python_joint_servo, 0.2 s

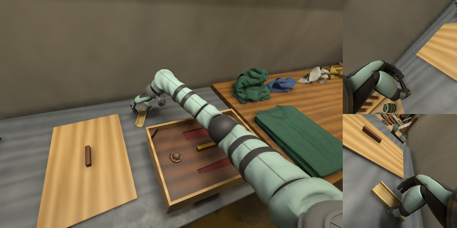R joints 71 29 -30 53 97 -84 -21, 673 -116 47, 0 -1 -100, 42 91 0, 50, tips 13 8 105, 18 70 106, 3 70 106. L joints 71 100 -58 118 91 -63 65, 519 358 173, -1 -1 -100, -100 0 1, 30, tips 12 -18 104, 18 -61 105, 3 -61 105. Torso joints 169. Base. Head -22 33. Camera 193 -32 526, 63 -31 -71, -36 -93 8
right.servo_j([1.244, 0.498, -0.522, 0.917, 1.698, -1.461, -0.369])
right.gripper.move(0.050)
right.move_thumb(0.013, 0.008, 0.105)
right.move_index(0.018, 0.070, 0.106)
right.move_middle(0.003, 0.070, 0.106)
left.servo_j([1.233, 1.744, -1.018, 2.064, 1.585, -1.103, 1.136])
left.gripper.move(0.030)
left.move_thumb(0.012, -0.018, 0.104)
left.move_index(0.018, -0.061, 0.105)
left.move_middle(0.003, -0.061, 0.105)
torso.move(0.169)
base.move(0.000, 0.000, 0.000)
head.move(-0.384, 0.580)

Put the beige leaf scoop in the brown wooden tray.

right.servo_j([1.247, 0.495, -0.522, 0.910, 1.699, -1.462, -0.372])
right.gripper.move(0.048)
right.move_thumb(0.013, 0.010, 0.105)
right.move_index(0.018, 0.069, 0.106)
right.move_middle(0.003, 0.069, 0.106)
left.move_thumb(0.013, -0.019, 0.104)
left.move_index(0.018, -0.060, 0.105)
head.move(-0.382, 0.580)
